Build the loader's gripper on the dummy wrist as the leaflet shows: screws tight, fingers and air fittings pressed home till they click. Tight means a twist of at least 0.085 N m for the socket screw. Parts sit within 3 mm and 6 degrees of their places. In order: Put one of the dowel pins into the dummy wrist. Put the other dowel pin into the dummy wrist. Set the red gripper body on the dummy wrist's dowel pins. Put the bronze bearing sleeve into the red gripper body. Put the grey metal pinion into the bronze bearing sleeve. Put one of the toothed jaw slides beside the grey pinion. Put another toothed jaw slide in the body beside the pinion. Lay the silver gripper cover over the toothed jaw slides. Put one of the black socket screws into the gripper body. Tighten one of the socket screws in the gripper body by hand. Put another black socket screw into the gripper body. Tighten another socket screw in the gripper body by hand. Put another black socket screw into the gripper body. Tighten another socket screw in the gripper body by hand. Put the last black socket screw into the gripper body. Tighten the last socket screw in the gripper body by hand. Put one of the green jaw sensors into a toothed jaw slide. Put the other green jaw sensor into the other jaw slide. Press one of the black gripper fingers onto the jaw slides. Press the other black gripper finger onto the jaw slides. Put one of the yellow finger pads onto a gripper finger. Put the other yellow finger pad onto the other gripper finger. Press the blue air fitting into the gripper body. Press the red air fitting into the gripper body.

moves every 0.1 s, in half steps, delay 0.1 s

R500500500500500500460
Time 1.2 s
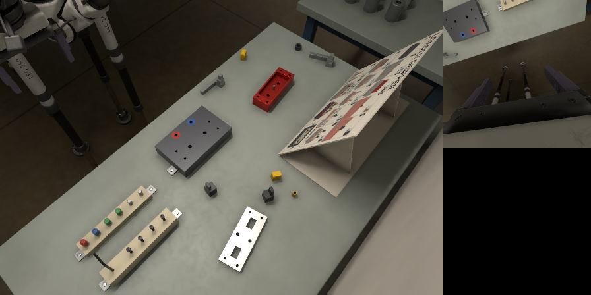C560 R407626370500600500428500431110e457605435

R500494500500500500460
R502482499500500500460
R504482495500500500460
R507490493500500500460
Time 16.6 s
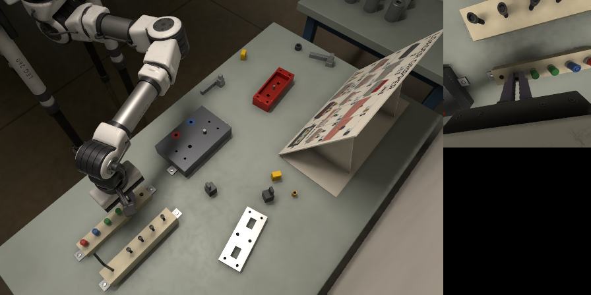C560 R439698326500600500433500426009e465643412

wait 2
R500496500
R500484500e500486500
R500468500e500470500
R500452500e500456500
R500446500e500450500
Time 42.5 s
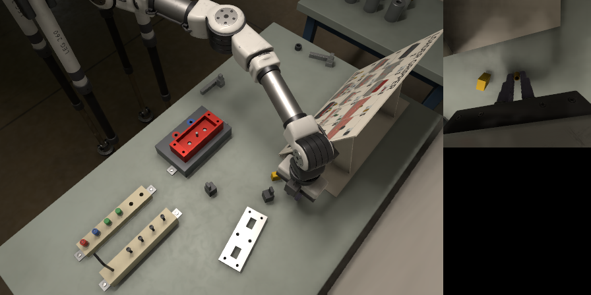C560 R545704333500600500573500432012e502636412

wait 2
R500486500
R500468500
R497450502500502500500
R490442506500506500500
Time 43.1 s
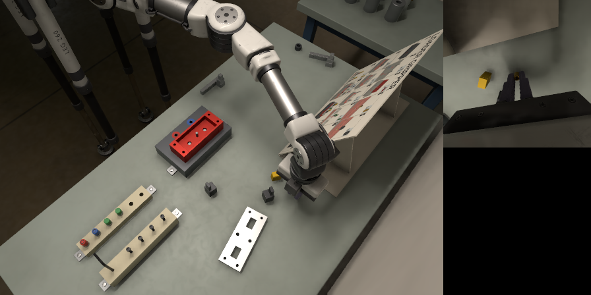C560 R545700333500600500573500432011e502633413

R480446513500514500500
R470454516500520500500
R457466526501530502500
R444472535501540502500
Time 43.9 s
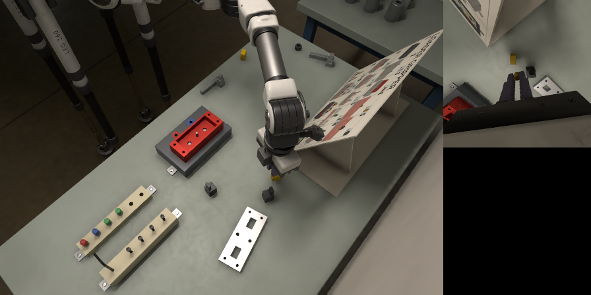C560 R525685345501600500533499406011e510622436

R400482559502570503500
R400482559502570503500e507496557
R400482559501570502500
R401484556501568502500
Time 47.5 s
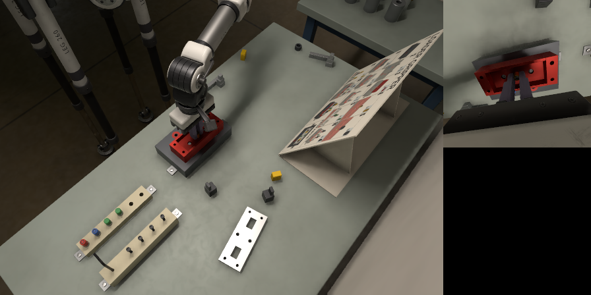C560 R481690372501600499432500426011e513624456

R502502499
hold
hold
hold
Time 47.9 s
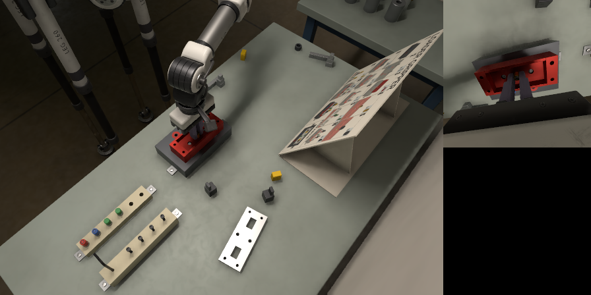C560 R481690372501600499432500426011e513624456

hold
hold
R500500500
hold
hold
hold
R500500500500500500510
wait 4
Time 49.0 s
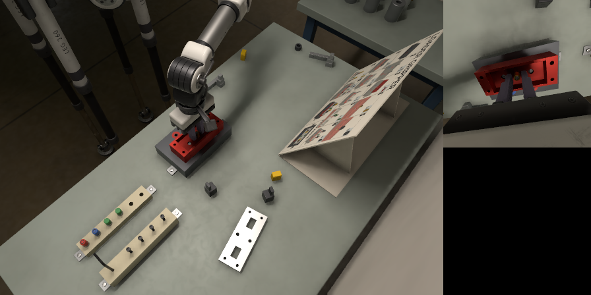C560 R481690372501600499432500426021e513624456

hold
R500486500
R502470499500500500519
R504460502500498500500
R507462507500496500500
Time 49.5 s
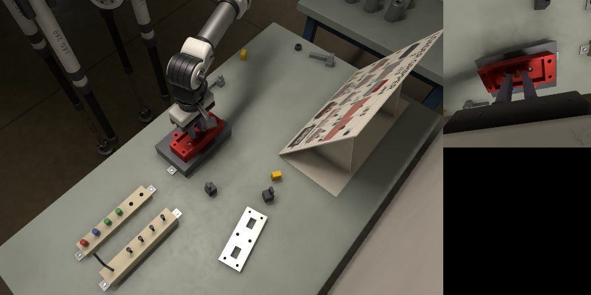C560 R481686372501600499432500426022e512623457

R513470518500492500500
R522482524500488500500
R535494542500482500500
R547504558500474500500
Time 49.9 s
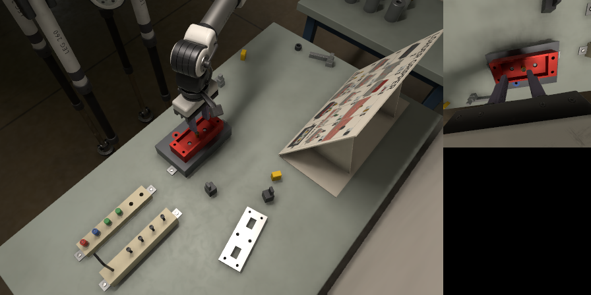C560 R484681376501600499437500422040e512620461

R562508574500466500500
R571512585501462502500
R576512589501460502500
R576512589500458500500
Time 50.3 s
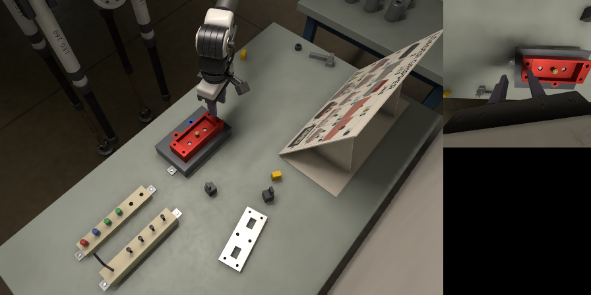C560 R499683393500600499460500408040e507620483

R576512589500458500500
R574512590500460500500
R574512590500460500500e460514576
R576512589502460499500
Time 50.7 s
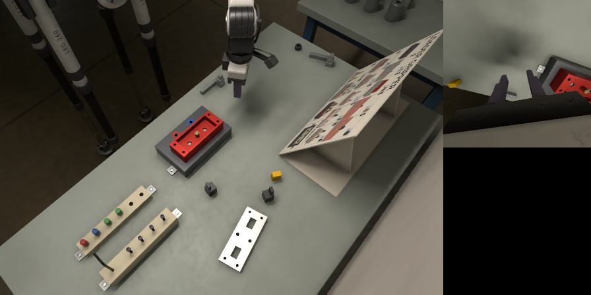C560 R512685409500600499485499401040e502621497

R577512591503458501500
R576514589502458499500
R574512590500458500500
R574512590500460500500
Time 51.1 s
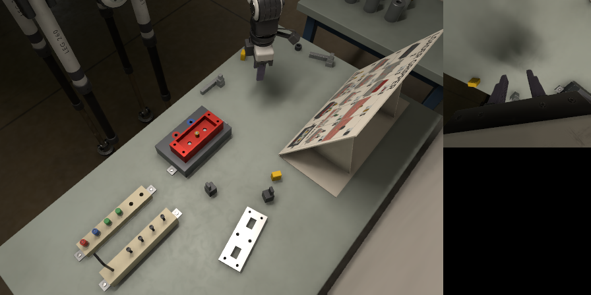C560 R527687427500600500514500401040e494623509

R574512590500460500500
R576512589502460499500
R576512589502460499500
R576512589502460499500
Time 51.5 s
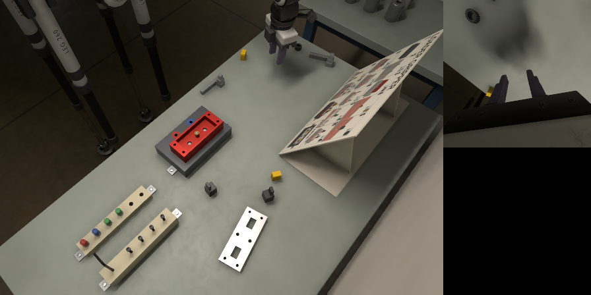C560 R545690447500600500544500410040e488625517

R572512587500460500500
R570512584500462500500
R560510571502466499500
R550508558502472499500
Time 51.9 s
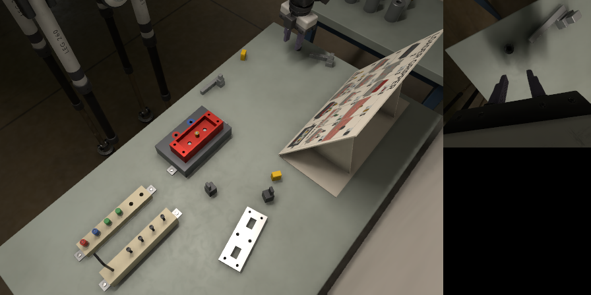C560 R557692463499600499564500423040e487626518

R537504541501482497500
R524504528501488497500e503510498
R511502514
R503500505500496500500
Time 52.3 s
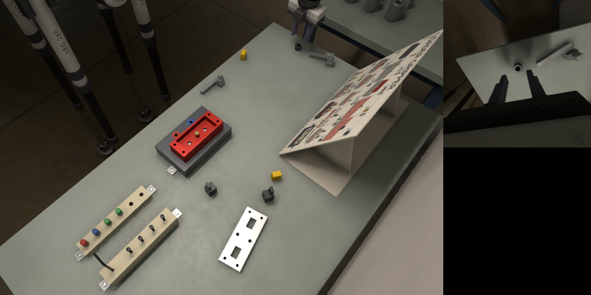C560 R564693470500600500573500432040e487627518

hold
R500500500500500500500
hold
hold
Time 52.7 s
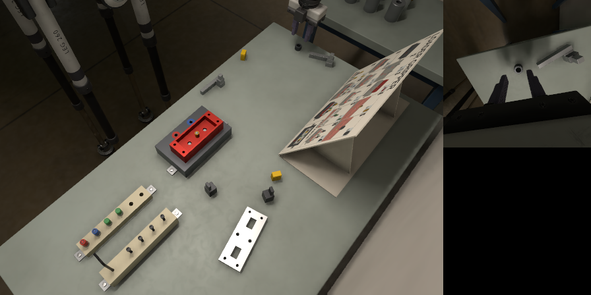C560 R564693471500600500574500432040e487628518

hold
R501514497
R502530496
R502544496
R501548497
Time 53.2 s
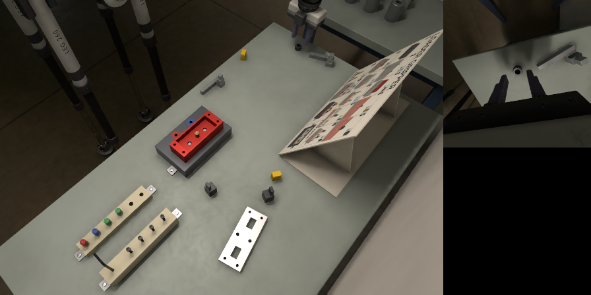C560 R564698470500600500574500432040e488630517

R499542498
R500532500
R500518500
hold
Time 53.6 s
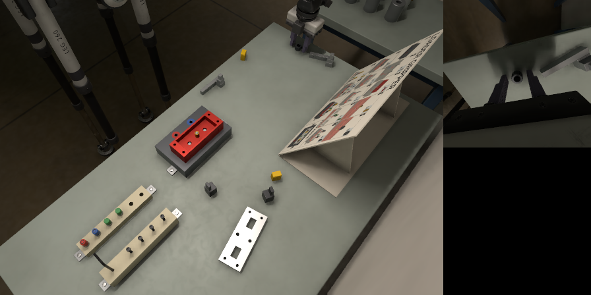C560 R564704470500600500574500432040e488633517

hold
R500500500500500500460
hold
hold
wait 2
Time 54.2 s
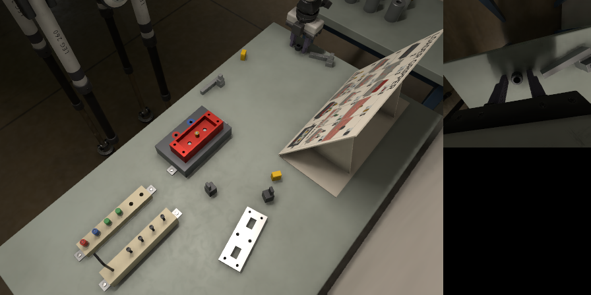C560 R564705470500600500574500432030e488634517

hold
hold
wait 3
R500486500
R498476497500502500500
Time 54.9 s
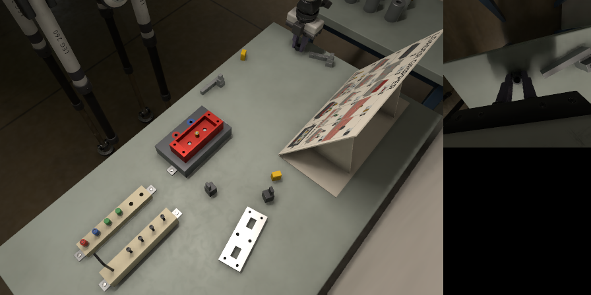C560 R564704470500600500574500432020e488633517

R492470491500504500500
R484476482500508500500
R472480466500516500500
R458484451501524502500
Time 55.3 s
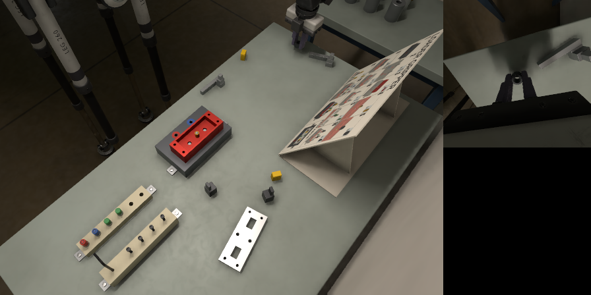C560 R562699467500600500571500430020e488631517

R442484432501530502500
R432480420498536501500
R429478415498538501500
R428478413498540501500
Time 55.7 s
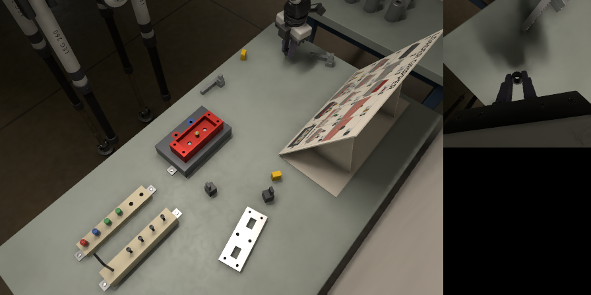C560 R550696453500600500554500416020e487628517

R428480413498540501500e514494484
R428480413498540501500e518496480
R428480413501540502500e524494474
R426480414501540502500
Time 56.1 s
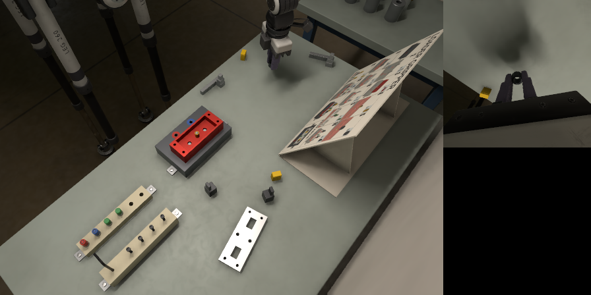C560 R534691434500600500525500403020e491626513

R428480413500540500500
R428480413498540501500
R426478414498538501500
R426480414499538503500
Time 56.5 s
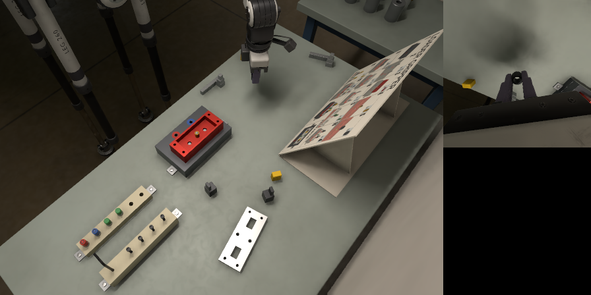C560 R521688419500600500500500400020e496624507

R428480413500540500500
R428480413500540500500
R426480414500540500500
R428478413498540501500
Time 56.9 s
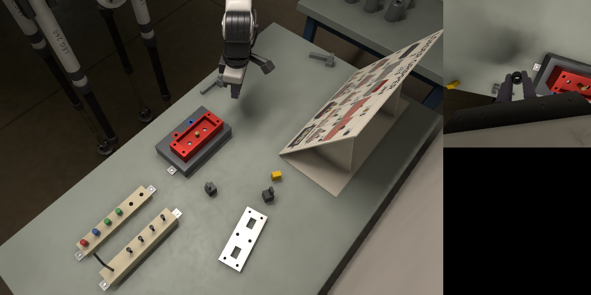C560 R506684402500600501473501404020e504621493

R428478413498540501500
R427480416498538501500
R433482422500534500500
R440484429500532500500
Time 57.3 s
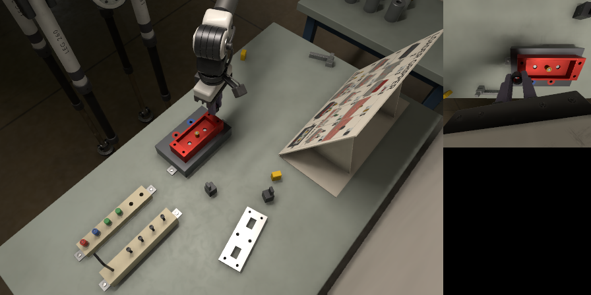C560 R490679383500600500446500416020e511619470

R453488442500526500500
R464492457498520501500
R476502472498514501500
R484512482500508500500
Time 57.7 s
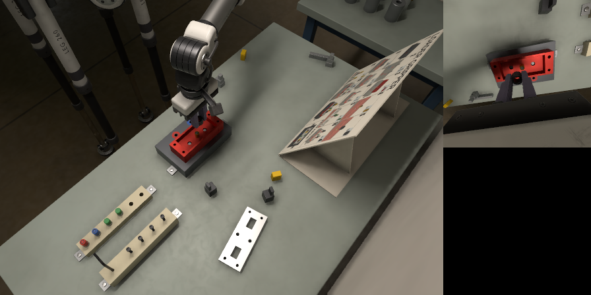C560 R482678373500600500433500425020e512618458

R492520491500504500500
R495522496
R500516500
R500508500
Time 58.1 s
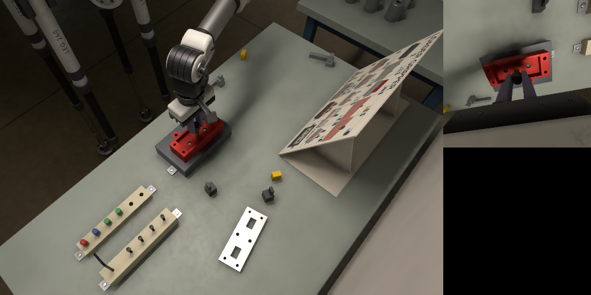C560 R481681372500600500432500427020e512620456

hold
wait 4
R500502500
R501506502503500501500
R499510503
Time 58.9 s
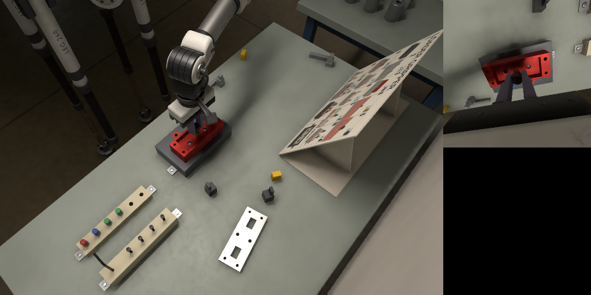C560 R481682372500600500432500426020e512620456

R499510503
R500510500
R500512500
R500512500
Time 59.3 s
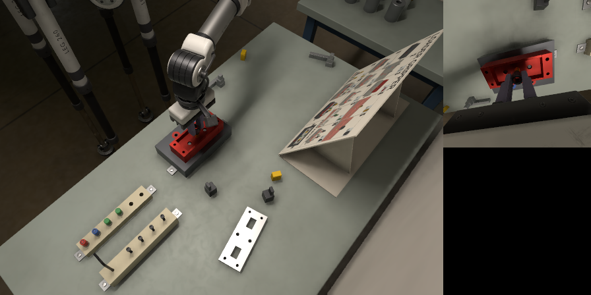C560 R481684372499600501432500426020e512621456

R500512500
R501512502
R500512500
R500512500
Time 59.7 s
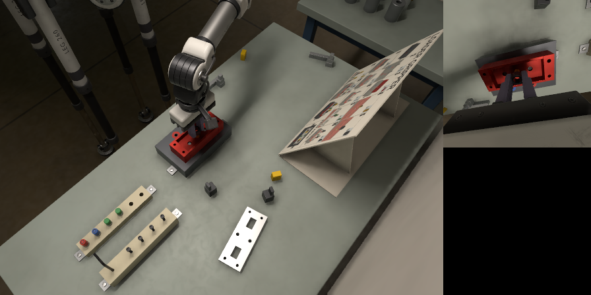C560 R481686372499600501432500426020e512622456

R500516500
R500500500
hold
hold
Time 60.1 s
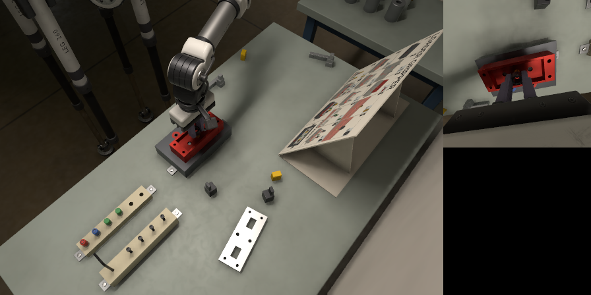C560 R481686372500600501432500427020e512622456

hold
hold
hold
R500490500
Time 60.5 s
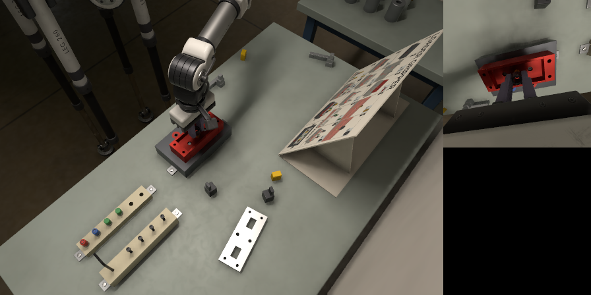C560 R481686372499600501432500426020e512622456

R501480502
R501476502
R500478500
hold
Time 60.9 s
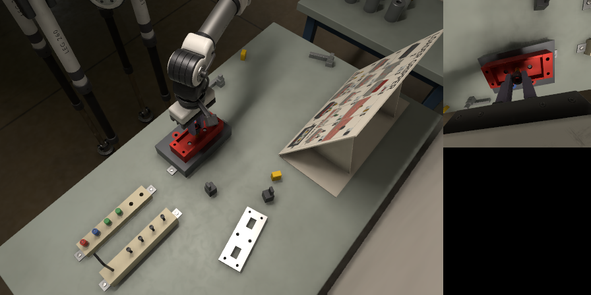C560 R481682372500600501432500426020e512620456

R499494498
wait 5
R500502500
R500508500
R500512500501500502500
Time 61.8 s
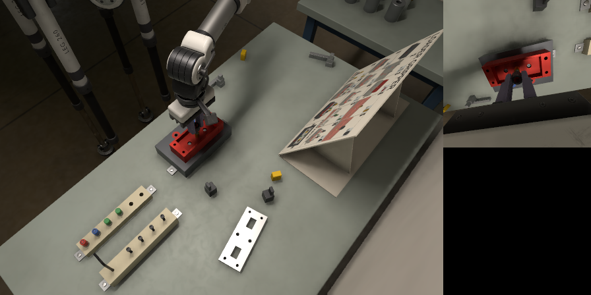C560 R481682372500600501432500426020e512620456

R500512500
R500512500
R500512500
R500512500
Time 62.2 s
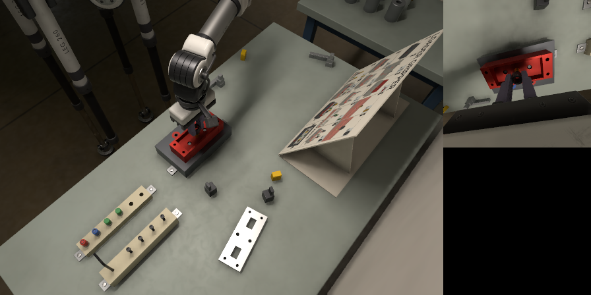C560 R481684372499600502432500426020e512621456

R500512500
R500512500
R500512500
R500512500
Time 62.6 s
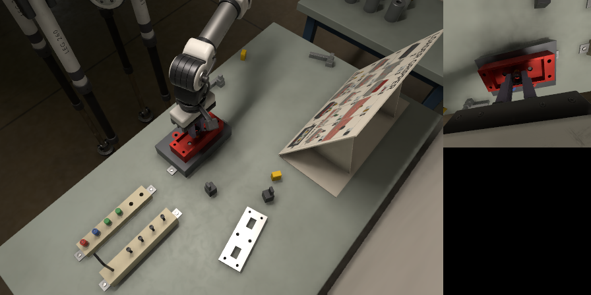C560 R481687372499600502432500426020e512622456

R500512500
R500512500
R500512500
R500512500
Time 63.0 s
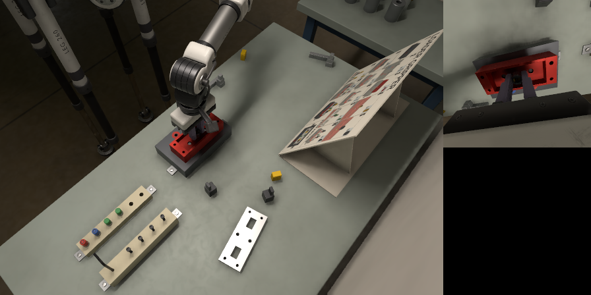C560 R481689372499600502432500426020e513624455

R500510500
R500508500
hold
hold
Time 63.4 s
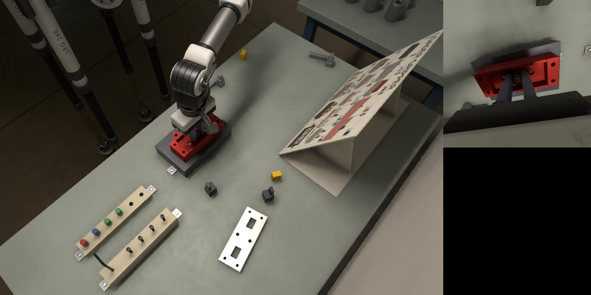C560 R481691372499600501432500426020e513624456

R500500500
hold
hold
hold
R500500500500500500510
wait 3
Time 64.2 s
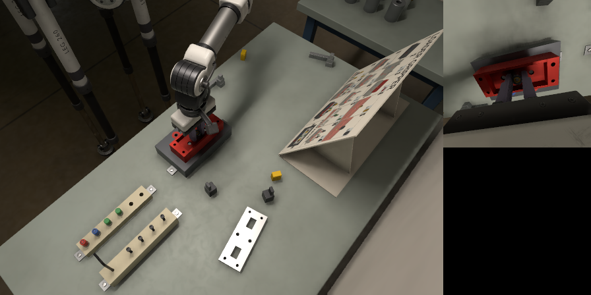C560 R481691372499600501432500426020e513624455

hold
hold
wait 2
R500490500
R502478499
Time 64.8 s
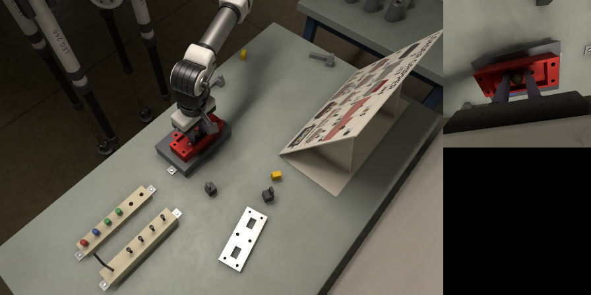C560 R481691372499600502432500426030e513624455

R504466502
R509462506500496500510
R515468512500492500500
R522476517500488500500
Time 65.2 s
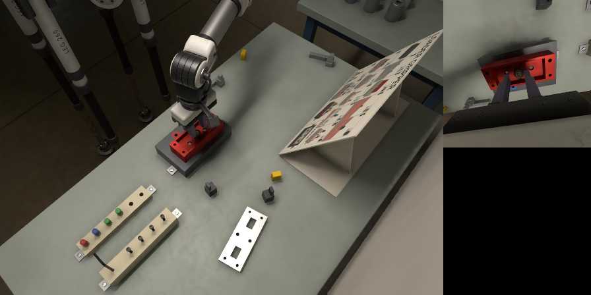C560 R482684373499600501433500425030e512621457

R538488528500480500500
R555496539500470500500
R572502552500462500500
R583504562500456500500
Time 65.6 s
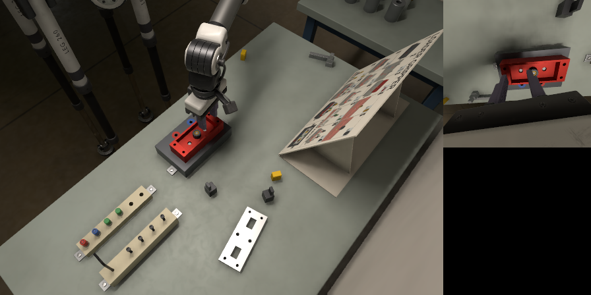C560 R492682381498600501449500414040e511619468

R589504568500454500500
R590502569499452498500
R590502567499452498500
R590504567502452499500
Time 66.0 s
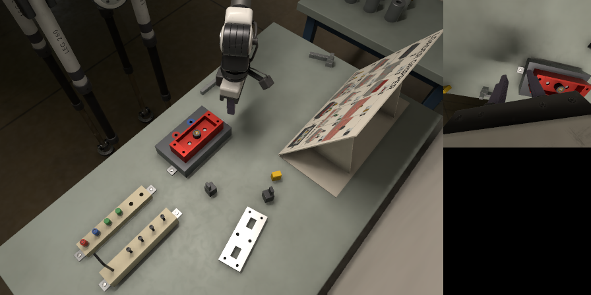C560 R510682394499600500480499402040e507619484

R590504567502452499500
R591504568502452499500
R591502568499452498500
R591504568499452498500
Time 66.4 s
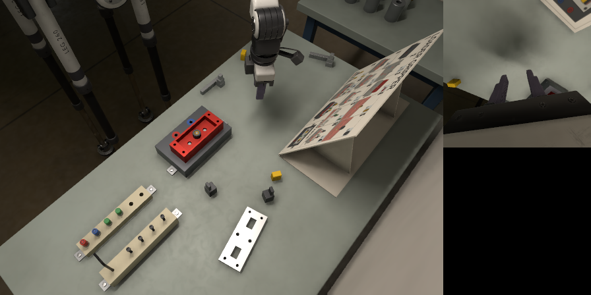C560 R526683406499600500510500400040e504619492

R590504567502452499500
R590504567502454499500
R590502567502454499500
R589502568501452497500
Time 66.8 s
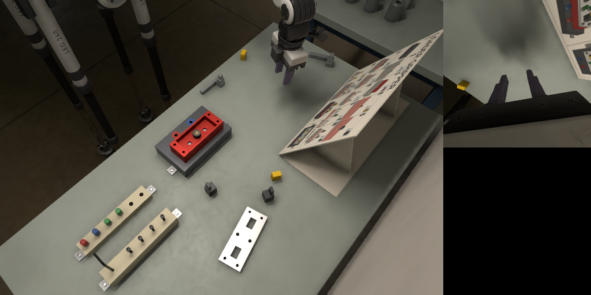C560 R545684419499600499542500409040e501620497

R589502568501452497500
R590504567501452497500
R590504567502452499500
R590504567502454499500
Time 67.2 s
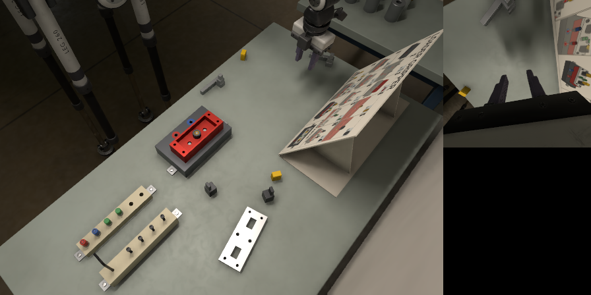C560 R563684433500600499570500428040e501621499

R587502564502456499500
R582502560501458497500
R569502551501462497500
R557502543501470497500
